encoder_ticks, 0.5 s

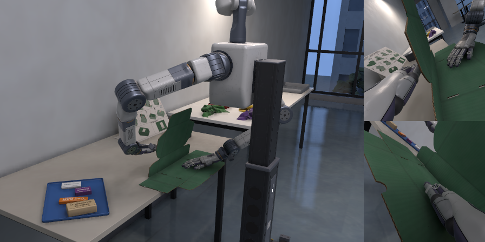R joints -33 21 -31 97 -38 -3 36, 232 -68 735, 26 19 -95, 76 56 32, 30, tips 56 104 75, 27 144 96, 4 155 100, -18 145 96, -40 124 84. L joints 66 52 -125 89 6 30 48, 392 168 852, -6 -37 -93, -20 91 -35, 27, tips 54 -105 72, 26 -142 99, 5 -153 102, -17 -144 97, -40 -123 85. Torso joints 850. Base. Camera -541 1512 1509, 48 -84 -26, -86 -50 3
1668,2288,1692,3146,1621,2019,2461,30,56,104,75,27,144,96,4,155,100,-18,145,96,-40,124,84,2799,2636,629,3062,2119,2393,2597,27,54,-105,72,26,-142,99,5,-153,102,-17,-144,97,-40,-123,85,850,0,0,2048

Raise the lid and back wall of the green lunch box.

1697,2316,1645,3145,1644,1958,2475,15,56,104,75,27,136,105,6,141,114,-18,139,104,-40,123,85,2808,2580,528,3062,1956,2414,2882,29,59,-103,74,27,-144,95,4,-154,101,-17,-144,97,-40,-123,85,849,0,0,2048
